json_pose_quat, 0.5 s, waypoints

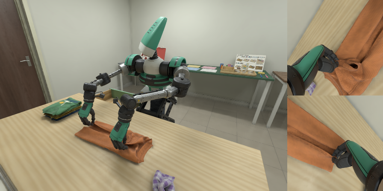R 629 -128 816, -31 -1 -95, 95 4 -31, 0, tips 15 43 122, 21 57 125, 4 55 124, -12 53 121, -28 55 109. L 675 163 828, -34 11 -94, -89 29 35, 0, tips 16 -43 122, 21 -58 125, 4 -55 124, -13 -52 122, -27 -54 110. Base. Camera 1050 518 1286, -78 -49 -38, -53 85 -1
{"right": {"position": [0.629, -0.128, 0.816], "rotation": [0.110, -0.682, -0.714, 0.112], "gripper": 0.000, "thumb": [0.015, 0.043, 0.122], "index": [0.021, 0.057, 0.125], "middle": [0.004, 0.055, 0.124], "ring": [-0.012, 0.053, 0.121], "little": [-0.028, 0.055, 0.109]}, "left": {"position": [0.675, 0.163, 0.828], "rotation": [0.106, 0.578, -0.796, -0.144], "gripper": 0.000, "thumb": [0.016, -0.043, 0.122], "index": [0.021, -0.058, 0.125], "middle": [0.004, -0.055, 0.124], "ring": [-0.013, -0.052, 0.122], "little": [-0.027, -0.054, 0.110]}, "base": [0.000, 0.000, 0.000]}

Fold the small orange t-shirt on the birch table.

{"right": {"position": [0.632, -0.128, 0.811], "rotation": [0.124, -0.680, -0.711, 0.127], "thumb": [0.016, 0.053, 0.118], "index": [0.020, 0.050, 0.122], "middle": [0.004, 0.053, 0.123], "ring": [-0.012, 0.052, 0.121]}, "left": {"position": [0.680, 0.159, 0.818], "rotation": [0.110, 0.578, -0.794, -0.154], "thumb": [0.017, -0.053, 0.119], "index": [0.021, -0.049, 0.122], "middle": [0.004, -0.053, 0.123]}}
